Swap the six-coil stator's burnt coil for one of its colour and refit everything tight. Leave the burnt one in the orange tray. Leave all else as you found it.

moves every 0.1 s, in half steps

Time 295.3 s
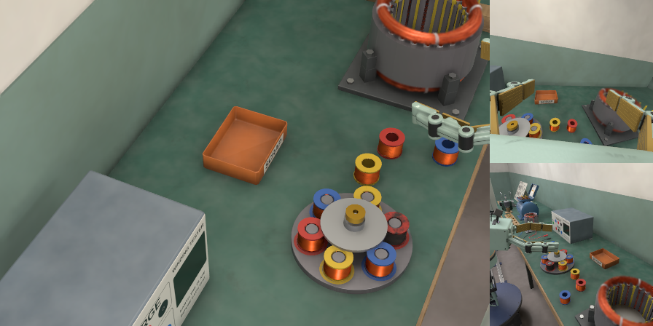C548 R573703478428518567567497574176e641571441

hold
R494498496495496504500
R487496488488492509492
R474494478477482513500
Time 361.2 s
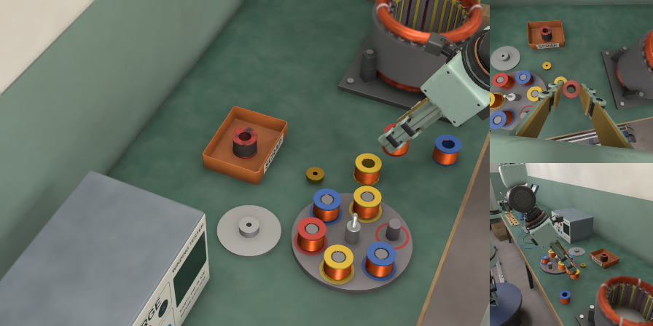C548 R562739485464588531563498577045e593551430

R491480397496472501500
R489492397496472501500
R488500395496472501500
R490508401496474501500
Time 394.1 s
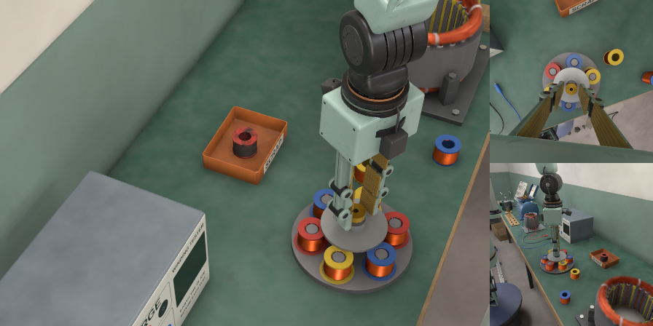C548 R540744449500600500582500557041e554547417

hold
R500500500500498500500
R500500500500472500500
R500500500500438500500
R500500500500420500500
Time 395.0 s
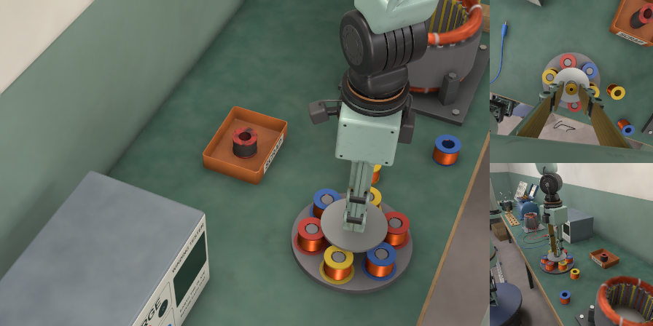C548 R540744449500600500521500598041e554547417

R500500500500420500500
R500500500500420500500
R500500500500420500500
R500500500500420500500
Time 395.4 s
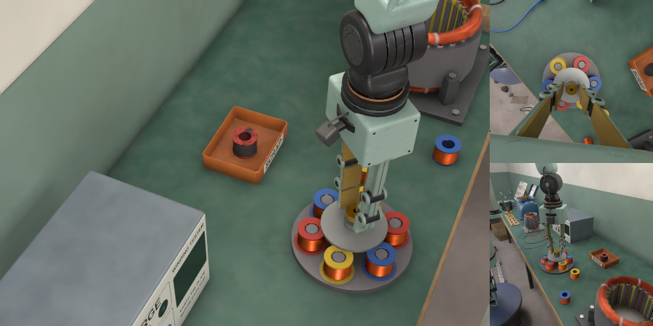C548 R540744449500600500454500589041e554547417

R500500500500422500500
R500500500500422500500
R500500500500420500500
R500500500500420500500
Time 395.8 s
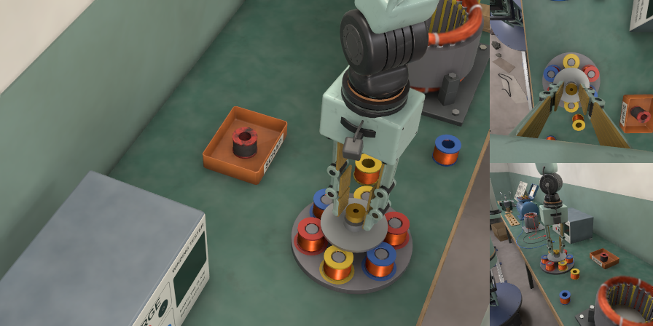C548 R540744449500600500412500548041e554547417

R500500500500420500500
R500500500500420500500
R500500500500420500500
R500500500500420500500
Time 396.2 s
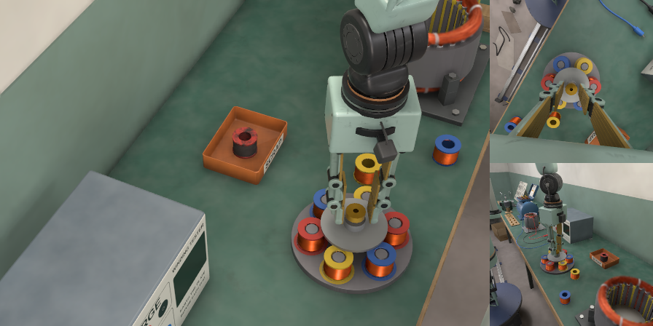C548 R540744449500600500401500490041e554547417

R500500500500420500500
R500500500500418500500
R500500500500418500500
R500500500500418500500
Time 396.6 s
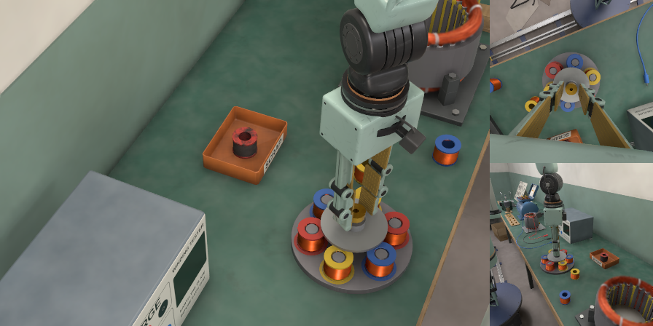C548 R540744449500600500425500434041e554547417

R500500500500418500500
R500500500500418500500
R500500500500416500500
R500500500500416500500
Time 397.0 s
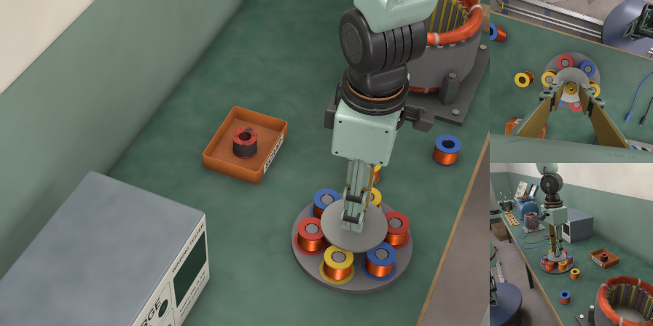C548 R540744449500600499477499403041e554547417

R500500500500418500500
R500500500500418500500
R500500500500418500500
R500500500500418500500
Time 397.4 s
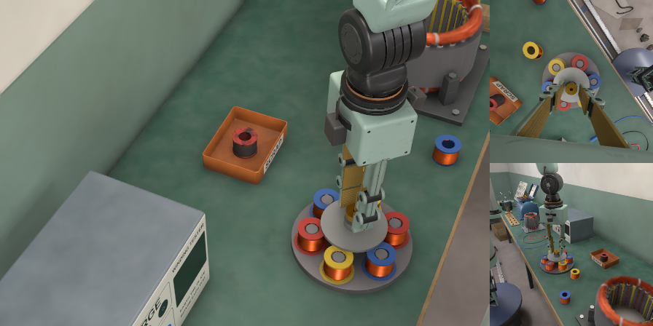C548 R540744449500600499538499408041e554547417

R500500500500418500500
R500500500501418502500
R500500500501418502500
R502500499500416500500
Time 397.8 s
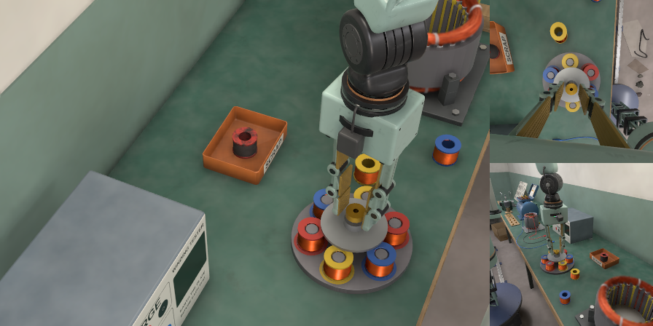C548 R540744449500600500585500447041e554547417

R500500500500416500500
R500500500500418500500
R500500500500418500500
R500500500500432500479
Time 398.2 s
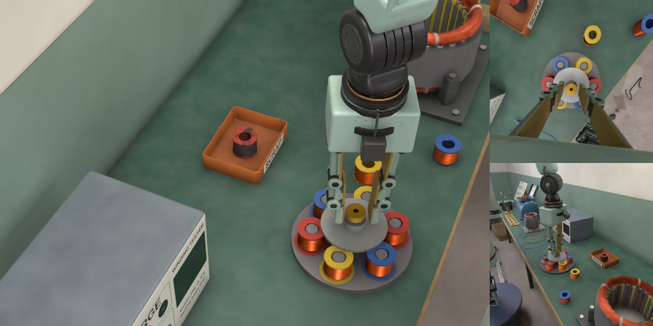C548 R540744449500600500600500507041e554547417

R500500500500466500500
hold
hold
hold
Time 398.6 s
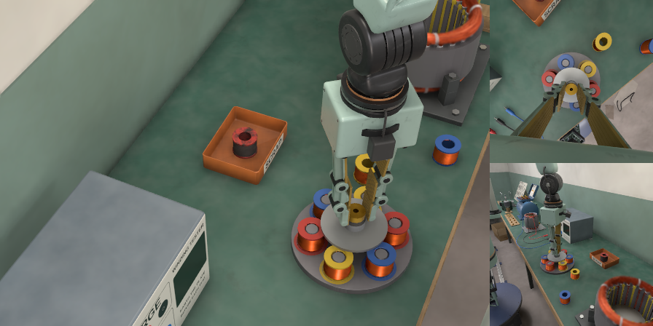C548 R540744449500600500597500522030e554547417

hold
R500500500500516500500
R500500500500548500500
R500500500500574500500
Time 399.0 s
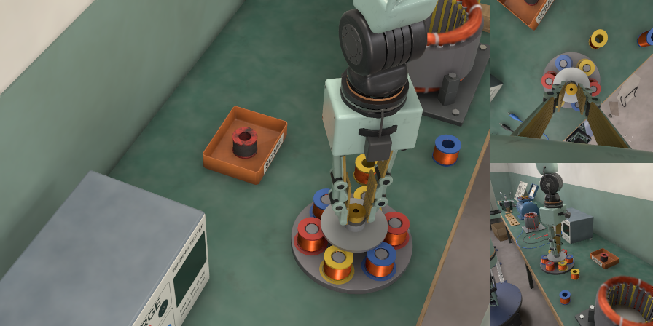C548 R540744449500600500600500506030e554547417

R500500500500582500500
R500500500500582500500
R500500500500584500500
R500500500500584500500
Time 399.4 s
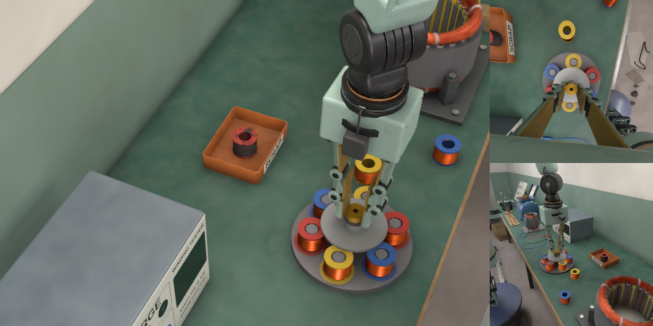C548 R540744449500600500585500447030e554547417

R500500500500582500500
R500500500500582500500
R500500500500582500500
R500500500500582500500
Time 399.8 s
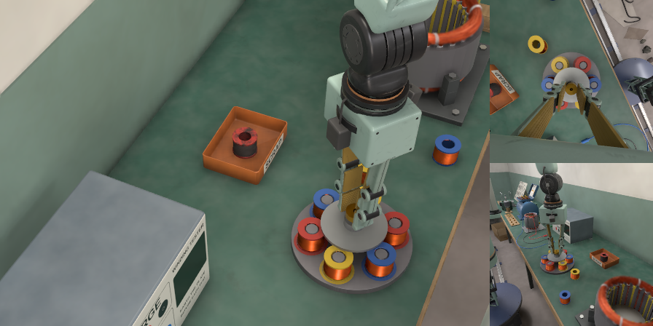C548 R540744449500600500538500408030e554547417

R500500500500584500500
R500500500500584500500
R500500500500582500500
R500500500500582500500
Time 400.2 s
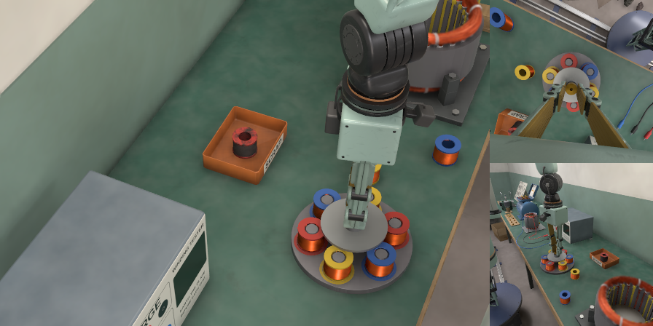C548 R540744449500600500477500403030e554547417

R500500500500584500500
R500500500500582500500
R500500500500582500500
R500500500500582500500
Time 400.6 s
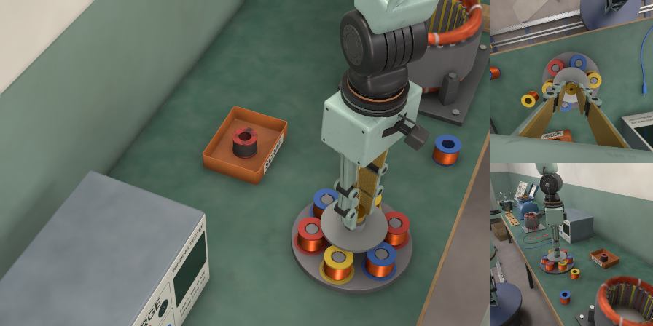C548 R540744449500600500424500435030e554547417

R500500500500582500500
R500500500500582500500
R500500500500580500500
R500500500500580500500
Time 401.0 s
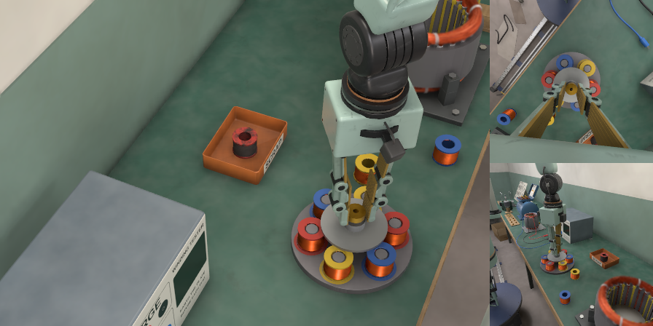C548 R540744449500600500401500490030e554547417

R500500500500580500500
R500500500500580500500
R500500500500580500500
R500500500500580500500
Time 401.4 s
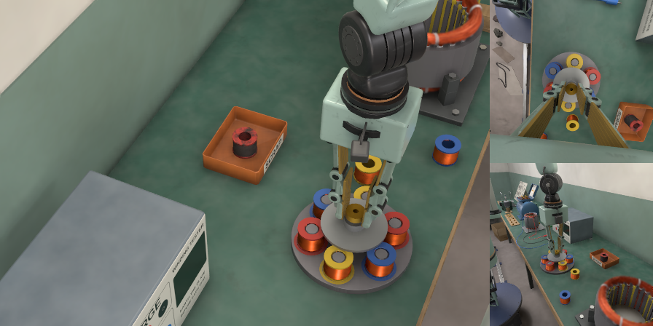C548 R540744449500600500409500542030e554547417

R500500500500580500500
R500500500500580500500
R500500500500580500500
R500500500500580500500
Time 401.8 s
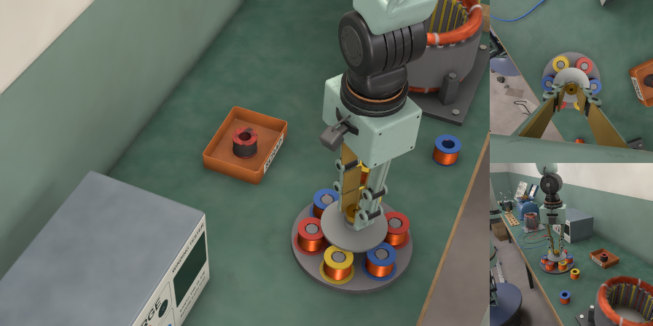C548 R540744449500600500455500589030e554547417

R500500500500580500500
R500500500500580500500
R500500500500580500500
R500500500500578500500
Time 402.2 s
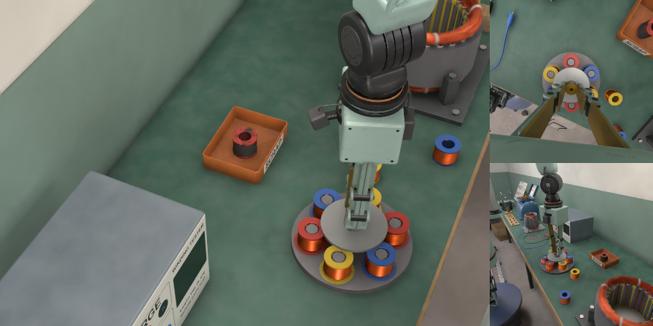C548 R540744449500600500514500599030e554547417

R500500500500580500500
R500500500500580500500
R500500500500582500500
R500500500500578500500
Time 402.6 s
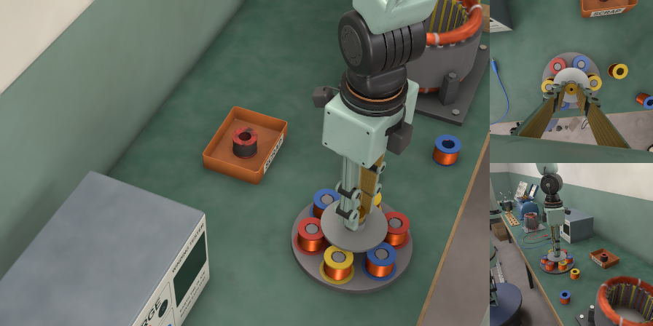C548 R540744449500600500568500573030e554547417

R500500500500548500500
R500500500500516500500
hold
hold
R500500500500500500510
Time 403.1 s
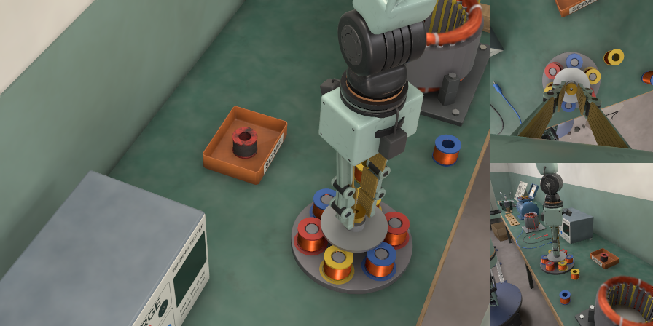C548 R540744449500600500582500557030e554547417

hold
hold
hold
hold
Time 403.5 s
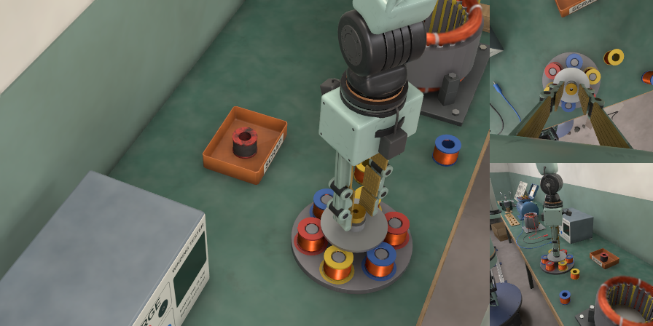C548 R540744449500600500582500557040e554547417

hold
R500500500500494500500
R500500500500466500500
R500500500500434500500
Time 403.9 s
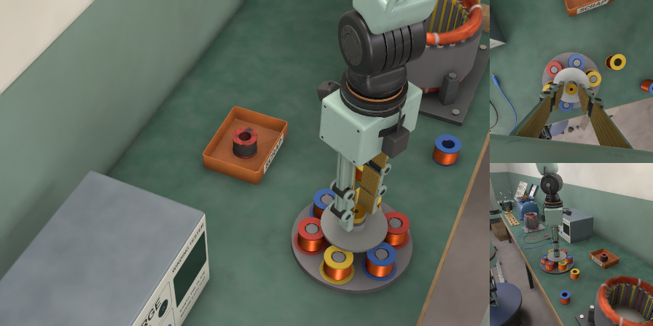C548 R540744449500600500571500570040e554547417

R500500500500420500500
R500500500500418500500
R500500500500418500500
R500500500500420500500
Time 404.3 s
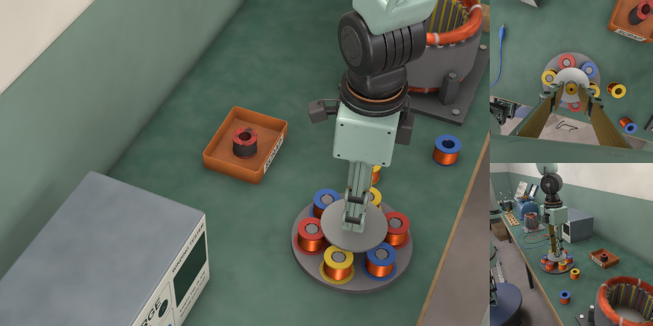C548 R540744449500600500517500599040e554547417

R500500500500420500500
R500500500500420500500
R500500500500420500500
R500500500500422500500
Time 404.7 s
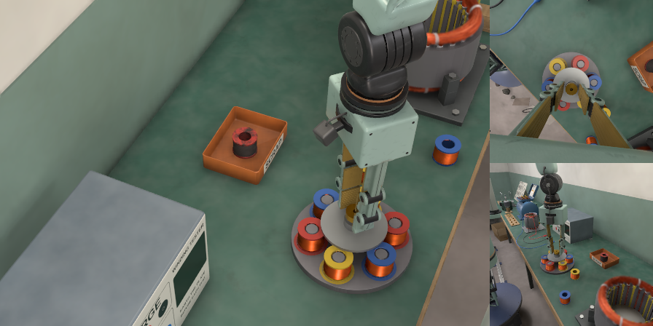C548 R540744449500600500458500591040e554547417

R500500500500422500500
R500500500500420500500
R500500500500420500500
R500500500500420500500
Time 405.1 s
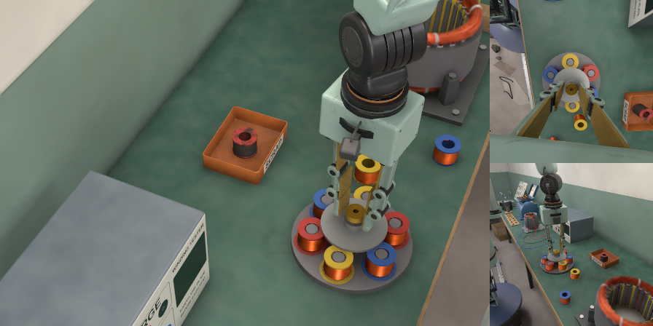C548 R540744449500600500414500552040e554547417

R500500500500420500500
R500500500500420500500
R500500500500420500500
R500500500500420500500
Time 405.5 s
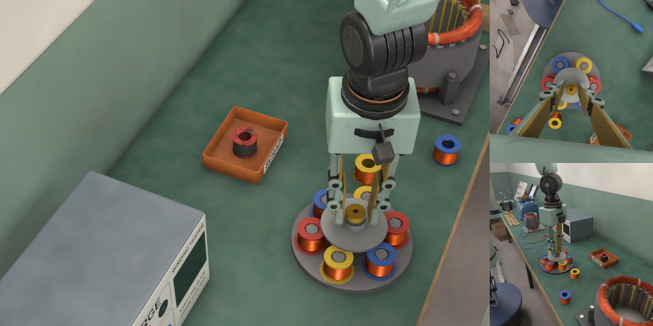C548 R540744449500600500400500494040e554547417

R500500500500422500500
R500500500500420500500
R500500500500418500500
R500500500500418500500
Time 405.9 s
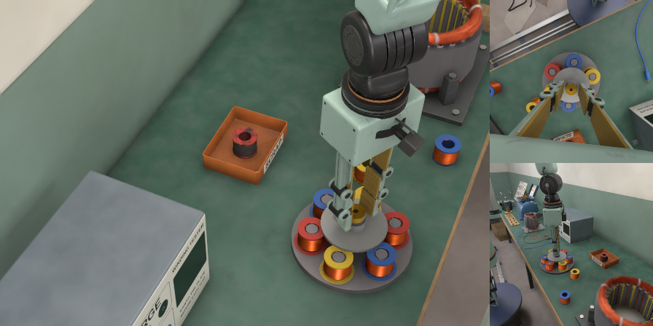C548 R540744449500600500422500438040e554547417

R500500500500418500500
R500500500500418500500
R500500500500418500500
R500500500500418500500
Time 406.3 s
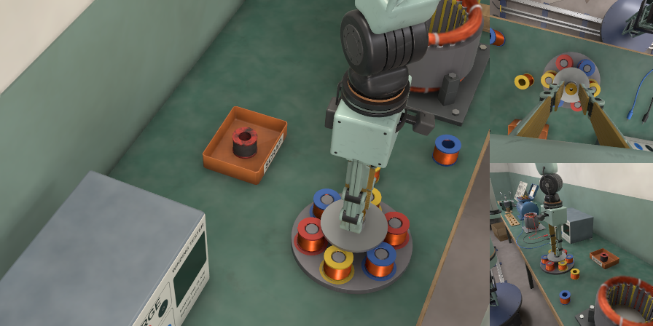C548 R540744449500600500473500404040e554547417

R500500500500416500500
R500500500500418500500
R500500500500418500500
R500500500500418500500
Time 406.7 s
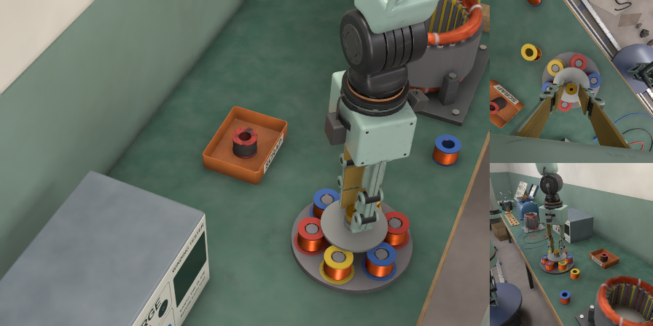C548 R540744449500600500526500404040e554547417

R500500500502416499500
R500500500502418499500
R500500500500418500500
R500500500500418500500
